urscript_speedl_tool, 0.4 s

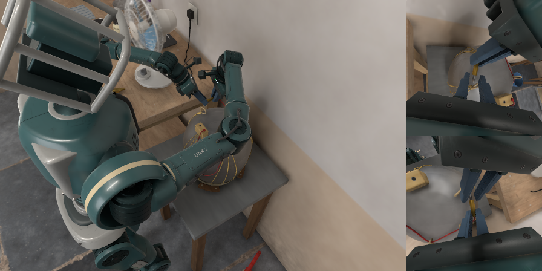R 78 777 832, -19 96 19, -37 -25 90, 10. L 36 785 822, 65 76 -8, 19 -26 -95, 22. Base. Camera 1118, 3 77 63, 100 -4 0

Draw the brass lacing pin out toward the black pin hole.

speedl(in_tool([0.003, 0.010, 0.014, 0.18, 0.03, -0.53]), a=5) # right
rq_move(255) # right
speedl(in_tool([-0.030, 0.053, -0.023, 0.25, 0.14, -0.51]), a=5) # left
rq_move(205) # left
set_base([0.000, 0.000, 0.000])
